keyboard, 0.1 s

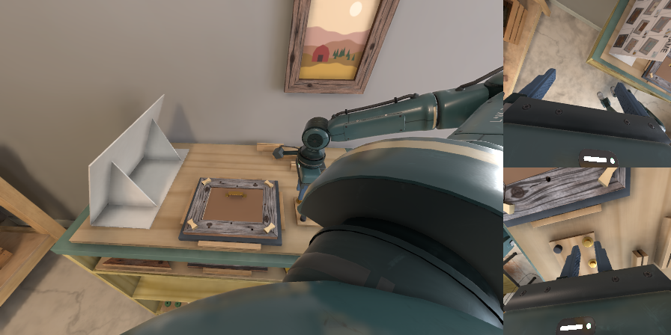R 153 449 385, 0 100 0, 5 0 100, 27. L -580 107 138, -7 94 33, 98 1 19, 110. Base. Head -45 42. Camera 522, 0 67 74, 100 0 0

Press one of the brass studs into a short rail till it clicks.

R> d1
